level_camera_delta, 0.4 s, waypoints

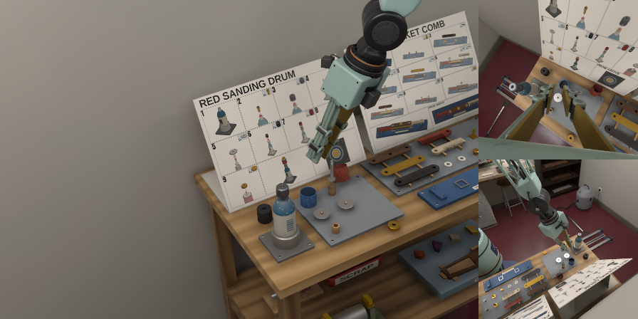R 109 815 1150, -38 92 8, 65 21 73, 24. Camera 994, -6 58 81, 100 10 0

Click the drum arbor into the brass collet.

R541533551531450504500
